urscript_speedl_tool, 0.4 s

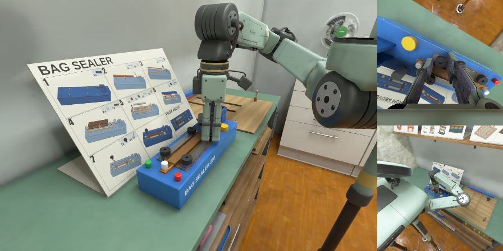R 58 233 438, 0 100 -1, -9 -1 -100, 31. Base. Camera 323, 0 45 89, 100 0 0

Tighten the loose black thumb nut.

speedl(in_tool([0.000, 0.000, 0.000, -0.01, 0.00, -0.35]), a=5)
rq_move(222)
set_base([0.000, 0.000, 0.000])
